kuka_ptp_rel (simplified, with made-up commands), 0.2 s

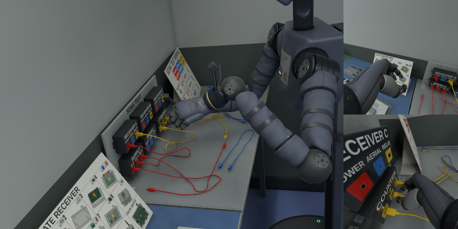R joints 23 11 -15 79 -36 -89 134, 615 -365 62, 63 -23 -74, -35 -94 -1, 0, tips 14 37 124, 15 60 125, 6 45 63, -10 43 56, -22 42 51. L joints 26 55 -1 128 51 -75 70, 532 276 385, 41 -52 -75, -89 -40 -21, 11, tips 15 -29 124, 15 -65 126, 6 -44 74, -10 -40 66, -21 -39 60. Torso joints 758. Base. Camera 474 1423 953, 6 -90 -43, -99 0 -15

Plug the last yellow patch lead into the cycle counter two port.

R: PTP_REL {A1 0.77, A2 -0.17, A3 0.23, A4 -1.15, A5 0.13, A6 0.31, A7 0.18}
R: GRIP(0.0)
L: PTP_REL {A1 0.13, A2 -0.05, A3 -0.15, A4 -0.07, A5 -0.06, A6 -0.03, A7 0.00}
L: GRIP(10.2)
